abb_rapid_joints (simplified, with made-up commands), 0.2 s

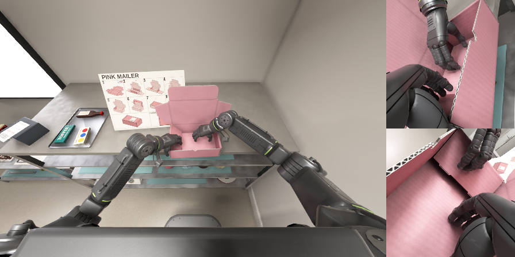R joints 42 29 -55 87 74 -64 -50, 502 -51 874, 8 1 -100, 5 100 1, 60, tips 12 3 104, 17 76 105, 3 75 105, -11 77 102, -23 77 91. L joints 7 28 -25 123 34 -69 -8, 432 92 908, 13 -6 -99, -68 72 -13, 69, tips 15 2 104, 18 -79 106, 3 -79 105, -11 -78 102, -26 -81 90. Torso joints 788. Base. Head 0 52. Camera 123 0 1452, 62 0 -78, 0 -100 0
T_ROB_R: MoveAbsJ [42.4,28.5,-55.3,86.7,73.6,-63.8,-49.6], v10, fine, tool0;
T_ROB_R: g_MoveTo 60.0;
T_ROB_R: Set_thumb [11.6,3.1,104.0];
T_ROB_R: Set_index [16.8,76.0,105.2];
T_ROB_R: Set_middle [3.3,75.4,105.0];
T_ROB_R: Set_ring [-10.7,76.5,102.2];
T_ROB_R: Set_little [-22.8,76.7,91.1];
T_ROB_L: MoveAbsJ [6.7,27.7,-25.4,123.1,33.9,-69.1,-8.4], v10, fine, tool0;
T_ROB_L: g_MoveTo 68.6;
T_ROB_L: Set_thumb [15.5,2.3,104.2];
T_ROB_L: Set_index [17.7,-78.7,105.5];
T_ROB_L: Set_middle [3.1,-79.1,105.0];
T_ROB_L: Set_ring [-11.0,-78.1,102.0];
T_ROB_L: Set_little [-26.4,-80.6,89.8];
Set_torso [788.2];
Set_base [0.0,0.0,0.0];
Set_head [0.0,51.7];

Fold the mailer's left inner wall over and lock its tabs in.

T_ROB_R: MoveAbsJ [42.0,28.1,-55.6,85.4,73.6,-63.3,-50.7], v30, fine, tool0;
T_ROB_R: g_MoveTo 57.9;
T_ROB_R: Set_thumb [13.1,4.6,104.9];
T_ROB_R: Set_index [17.5,73.9,105.7];
T_ROB_R: Set_middle [3.3,75.6,105.0];
T_ROB_R: Set_ring [-10.8,77.0,102.2];
T_ROB_R: Set_little [-23.0,77.8,91.1];
T_ROB_L: MoveAbsJ [11.0,31.7,-28.1,119.9,41.8,-66.8,-19.1], v100, fine, tool0;
T_ROB_L: g_MoveTo 66.0;
T_ROB_L: Set_thumb [11.1,-0.3,104.4];
T_ROB_L: Set_index [17.6,-78.2,105.0];
T_ROB_L: Set_middle [3.0,-79.3,105.0];
T_ROB_L: Set_ring [-12.0,-76.0,102.2];
T_ROB_L: Set_little [-23.4,-79.6,89.8];
Set_base [0.0,0.1,0.0];
